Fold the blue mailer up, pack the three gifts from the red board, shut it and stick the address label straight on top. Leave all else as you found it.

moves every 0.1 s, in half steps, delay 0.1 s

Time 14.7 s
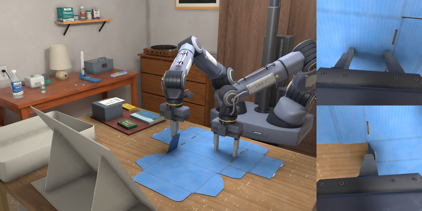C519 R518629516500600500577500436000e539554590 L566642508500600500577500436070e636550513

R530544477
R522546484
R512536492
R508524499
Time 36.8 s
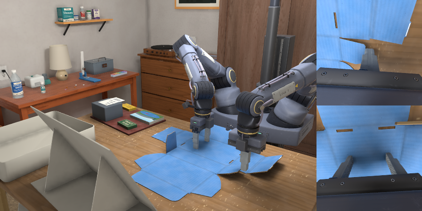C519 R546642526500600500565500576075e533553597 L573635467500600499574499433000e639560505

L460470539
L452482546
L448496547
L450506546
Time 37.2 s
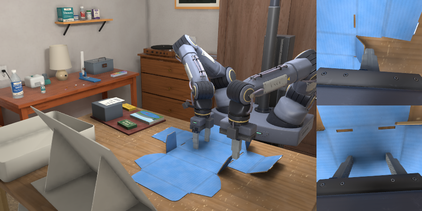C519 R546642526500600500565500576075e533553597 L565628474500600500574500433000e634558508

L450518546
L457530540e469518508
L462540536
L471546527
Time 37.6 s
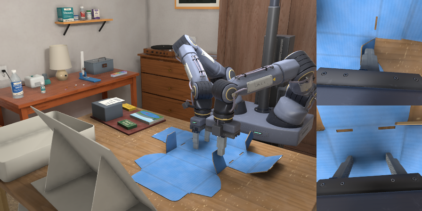C519 R546642526500600500565500576075e533553597 L555630483500600500574500433000e627560511

L481544519
L491536510
L495526504498504501500
L490508489494520502500
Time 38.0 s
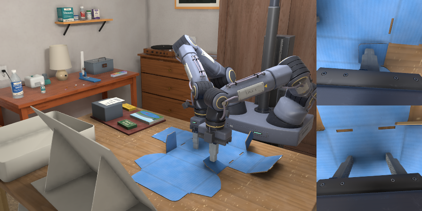C519 R546642526500600500565500576075e533553597 L550639487500600500575500433000e623564511

L480494473491542505500
L466484455485566507500
L460478444482586508500
L472480448480594505500
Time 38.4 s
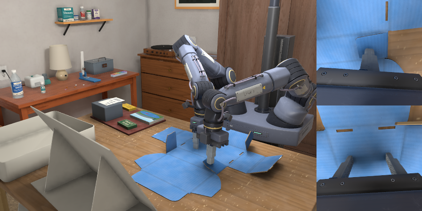C519 R546642526500600500565500576075e533553597 L546638482496600495554497416000e621566511

L494484458483594499500
L513490464486594496500
L524494471489594491500e529504480
L533498472488596489500
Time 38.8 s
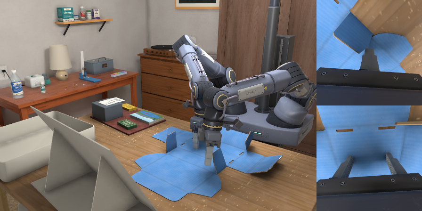C519 R546642526500600500565500576075e533553597 L543634473489599488489487402000e621569510

L530498477489588491500
L524498490492558494500
L517500507497522497500
L516498516
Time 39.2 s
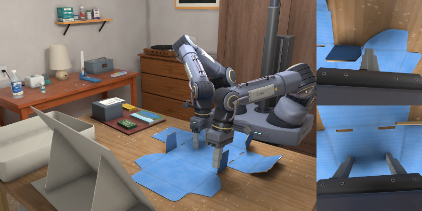C519 R546642526500600500565500576075e533553597 L549634468488598487436483425000e628568506

L517494518
L517488520
L519484525
L523478530499500503500
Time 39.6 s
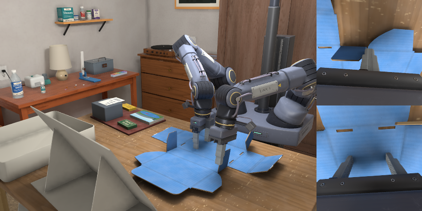C519 R546642526500600500564500577075e533553597 L552631470488598486434482427000e632564506

L526476533496500506500
L532478538492500507500
L533482542489500510500
L536490543487500513500
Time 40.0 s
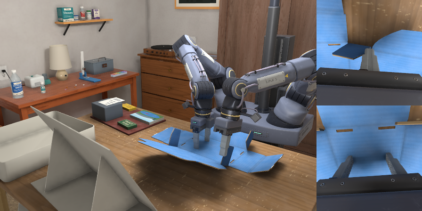C519 R546642527500600500563500577076e533553597 L557625476483597481435475428000e640555507

L538496544487498513500e556454521
L535506541489498510500
L532512538489500510500
L531518534490500508500
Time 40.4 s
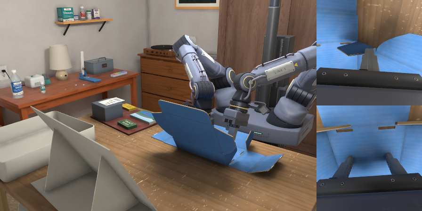C519 R546642527500600500563500577076e533553597 L563623483474592471439461431000e652545512

L524522528492500507500
L517522518
L507518508498498501500
L503516501500498500500
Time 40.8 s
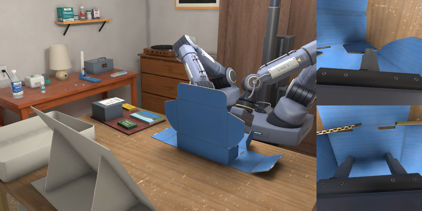C519 R546642527500600500563500577076e533553597 L568624489468588465441453435000e657540516

hold
hold
hold
R499510504
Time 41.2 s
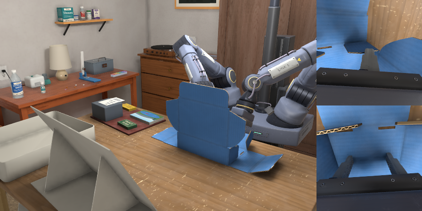C519 R546642527500600500563500577076e533553597 L568625489468588465441452435000e657540516

R499488504
R499452509501504502500
R502416512
R503402520
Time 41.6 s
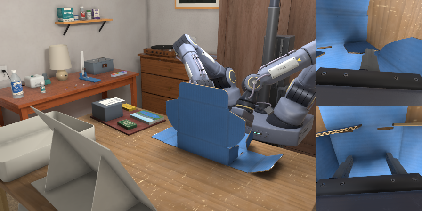C519 R546638527500600500564500577076e534551599 L568625489468588465441453435000e657540516

R500410532500502500500e508458550
R495432554
R494456576
R495488586
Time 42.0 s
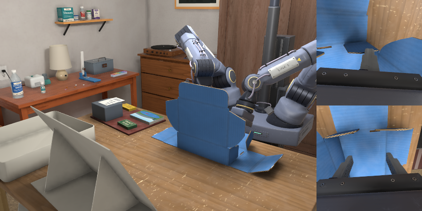C519 R545620534500600500565500576076e536542609 L568625489468588465441452435000e657540516

R497514585
R500532561
R501538534
R492534501
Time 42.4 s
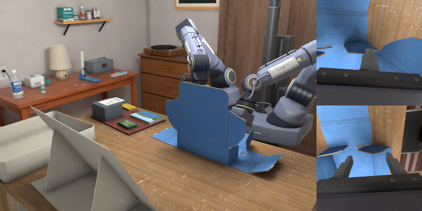C519 R545620550500600500565500576076e538536623 L568625489468588465441452435000e657540516

R483526480
R475514468
R469504466
R472502467
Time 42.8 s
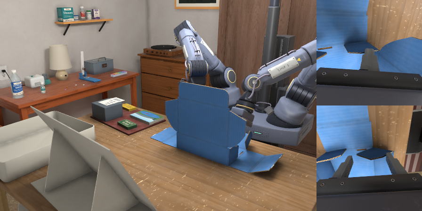C519 R541625548500600500565500576076e535539620 L568625489468588465441452435000e657540516

R475502470
R475506470
R473512469
R473518471
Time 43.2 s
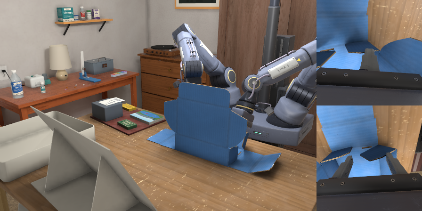C519 R536624541501600501565499576076e533542615 L568625489468588465441452435000e657540516

R477522476
R484524484
R491526492
R499528498
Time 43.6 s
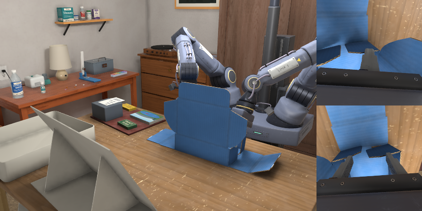C519 R532625536501600501565499576076e532546610 L568625489468588465441452435000e657540516

R504530501 L501506502
R508532504 L506486506502498499500
R508534504 L514468510506490498500
R508534506 L535470497516466499500
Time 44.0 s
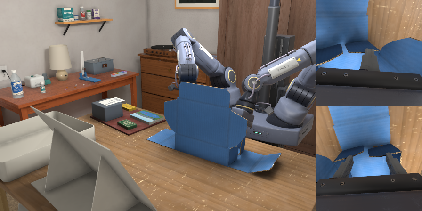C519 R531625534501600501565499576075e532546609 L569624489469588465441453434000e657539517

L553486482527442499500
L562502471534432499500
L564506470535428499500
L564508472535428497500e515510489
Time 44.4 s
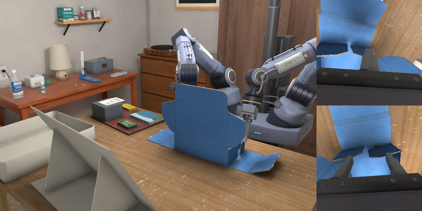C519 R531625534500600501565499576075e532546609 L578620486480594471468466411000e661537518

L562508473535428497500
L560512471534430499500
L556514466530428502500
L556520460528426503500
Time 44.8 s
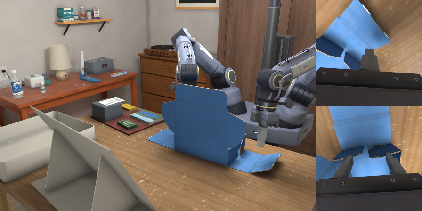C519 R531625534500600501565499576075e532546609 L591622480492599489518491402000e664540516

L554526459528428503500
L548542461527434504500
L541554465525444506500
L525558481517466507500
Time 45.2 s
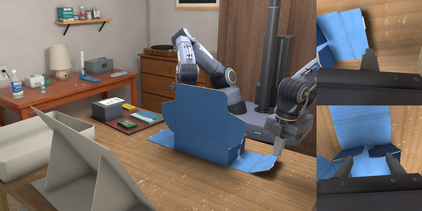C519 R531625534500600501565499576075e532546609 L602627472491599506565511424000e667544512

L507548496508488506500
L499532503
hold
hold
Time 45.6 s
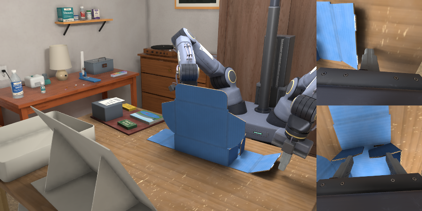C519 R531625534500600501565499576075e532546609 L605637469485598513575519437000e668549507

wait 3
L499500503
hold
L499500503
hold
hold
R501502502500500500500
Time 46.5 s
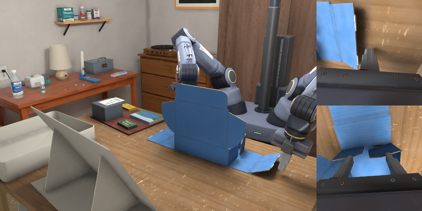C519 R531625534500600501565499576075e532546609 L605637469486598513574519436000e668548508

hold
hold
hold
R501502502500500500500
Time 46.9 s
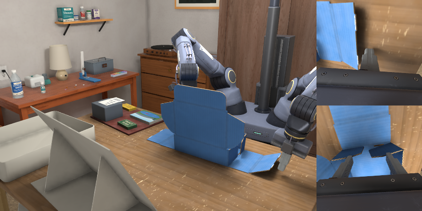C519 R531625534501600502565498576076e532546608 L605637469486598513575519436000e668548508

hold
R501502502
hold
hold
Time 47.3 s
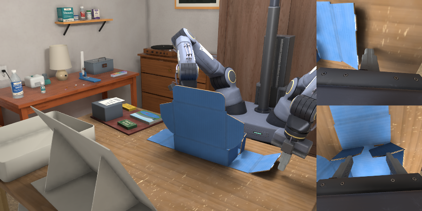C519 R531625534501600502565498576076e532546608 L605637469486598513575519436000e668548508

R501504504500500500517 L495504516501492502500
L489506529501486504500
L488498527504490507500
R501510504 L488490521508496512500
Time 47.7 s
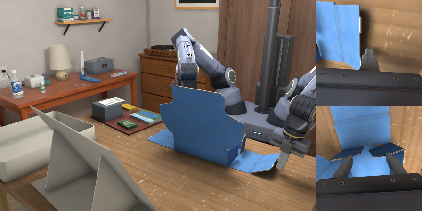C519 R531624534501600502565498576082e533546608 L604637472484598512577520440000e669547509

R504528505498500501500 L485480518515498518500
R505540509496500501500 L475470521518500523500
R506542513498498501500 L467468528518500523500
R504540513500496500500 L460472531515500520500
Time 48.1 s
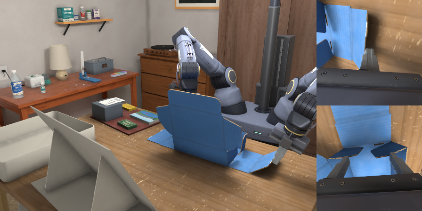C519 R532624533500600500565500576092e533546609 L601633475472594521575535444000e672547509

R504540511500494500500 L455484534509500514500
R503540508499494503500 L457498534504500507500
R504538507499494503500 L468518525
R504538505499494503500 L482532515
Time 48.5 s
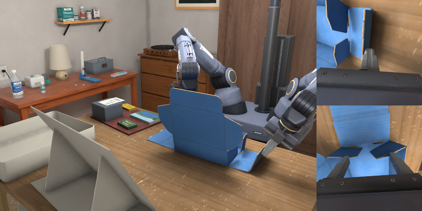C519 R533624533502600501563498578092e532546609 L593629481462589527571546447000e673548508

R504538505497494503500 L494538506
R504538505497494505500 L499534503497500499500
L499514503496500495500
L494490506495500491500
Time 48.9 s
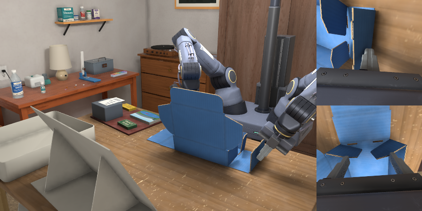C519 R534624532501600501560499580093e533546608 L591635483463589527571546447000e671550506

L486470513492500490500
L477458520490500489500
L465452529489500485500
L453452537487500481500
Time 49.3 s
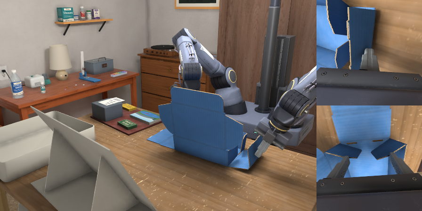C519 R535624532502600501560498580093e533547607 L589631484469592523574539445000e667546509

L441460545485502480500
L438472546483502480500e439486525
L457486534489500485500e458494514
hold
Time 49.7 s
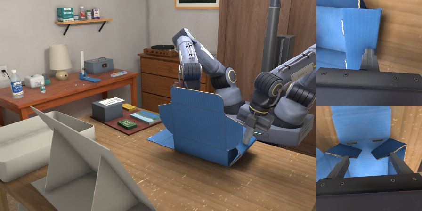C519 R535624532502600501560498580093e533547607 L578622492482597514578523441000e656541515

hold
hold
L499502503
R494536513497498503473 L494502506497500499500
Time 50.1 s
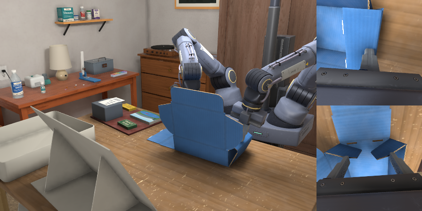C519 R535624532502600501560498580093e533547607 L576621494485598512579519442000e654541515

L468504525490500489500
L445508542483500480500
R493538511 L443512543479500482500
R492538509 L458516527477500489500
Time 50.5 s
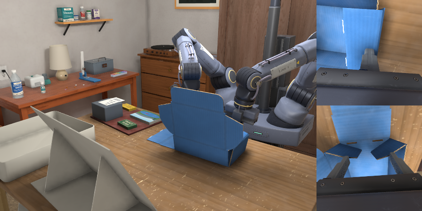C519 R535624532502600500560498580087e532547608 L570622498491599506580510441000e646541518

R497534503 L472522518477500495500
R497532505 L479530511480498496500
R497532505 L485542505483498499500
R498532507501500502500 L493550498485500505500
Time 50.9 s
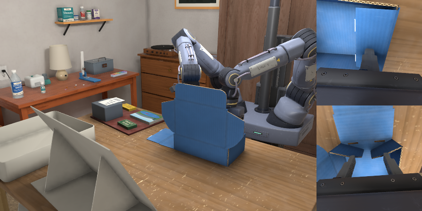C519 R534626532501600500560500580064e532547607 L564625502498599490580496441000e637541522

L508548491491500510500
L515544489496500512500
L518542485498500511500
L519542487499502509500
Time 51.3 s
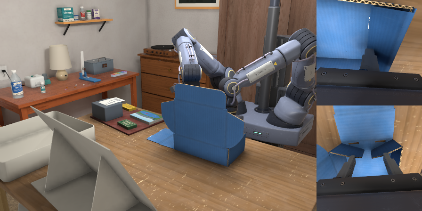C519 R534626532500600499560501580064e533547607 L564634501492598483581496441000e636541523

L512544492
L513550494503500501500
L514546491
L516536490
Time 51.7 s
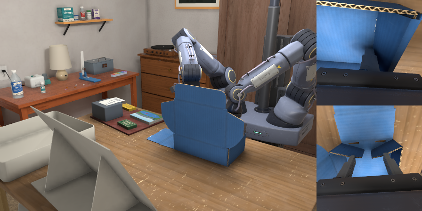C519 R534626532500600499560501580064e532547607 L564640501486597483580501440000e637542521

L516530490
hold
L516524490
L509512495501500496500
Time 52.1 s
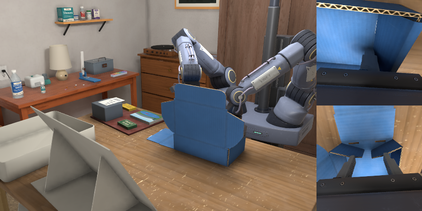C519 R534626532500600499560501580064e532547607 L565641500485597483580502440000e637542521

L506502498
L508494497501500496500
L511488494
L516488490
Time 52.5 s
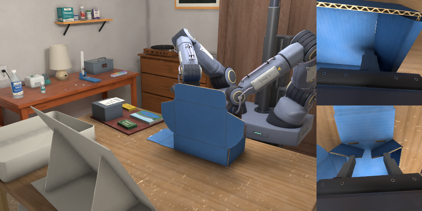C519 R534626532500600499560501580064e533547607 L565641500486598484579501439000e637542521

L517494488
R502532506 L513504489
L506512494
L503520497e496508493
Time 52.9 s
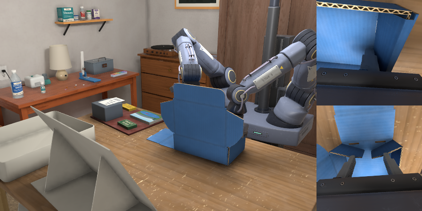C519 R534626532499600499559501580064e533547607 L566640500486598484579502439000e639541520

L501526497
L503526497
hold
hold
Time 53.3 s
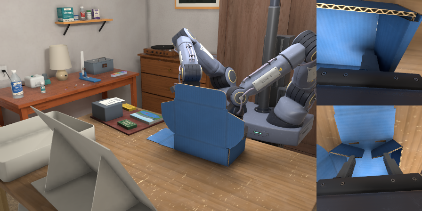C519 R534626532499600499559501580064e533547607 L566642500486598484580501439000e638543520

R498508507502500499460
R495486510502506499460
R470470525500530500460
R447462537500556500460
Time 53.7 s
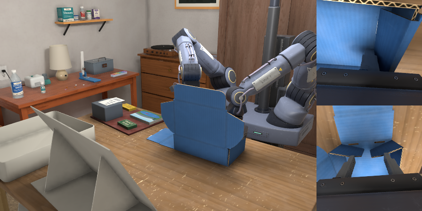C519 R533625533500600500561500580066e533546608 L566642500487598484580501439000e638543520

R437476545500570500460
R440492541500574500460
R443508538500574500460
R445514536500572500500
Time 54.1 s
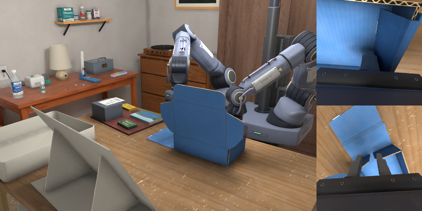C519 R521619541500600500589500545026e534542615 L566642500487598484580501439000e638543520

R445518538500572500500e494498521
R447520537500574500500e494500519
R446520535500574500500
R444524534500572500500
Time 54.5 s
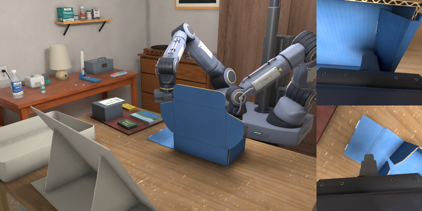C519 R510622548500600500600500493000e533542619 L566642500487598484580500439000e638543520

R443544532500566500500
R446564529500558500500
R460564520500538500500
R472552512501522502500
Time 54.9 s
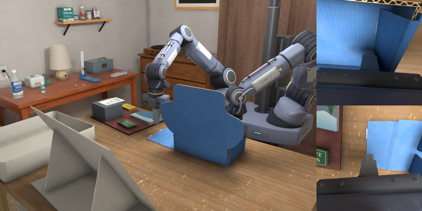C519 R498631555501600500585499448000e530544619 L566642500487598484580500439000e638543520

R489540504499510503500
R496534501
R502528499500500500500
R502524499
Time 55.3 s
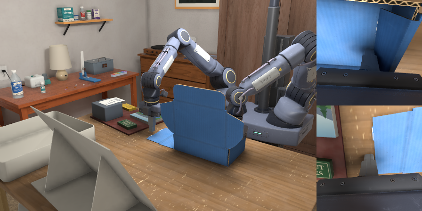C519 R494640556500600500579500439000e528547618 L566642500487598484580500439000e638543520

R503516501
R501510502
hold
hold
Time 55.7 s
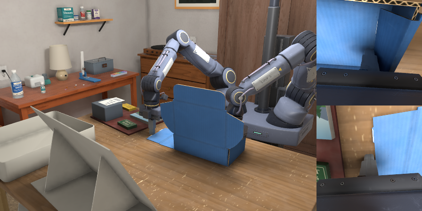C519 R494643556500600500579500439000e527549617 L566642500487598484580500439000e638543520

R503504497
R505502496
R510502492
R510502492
R509500495
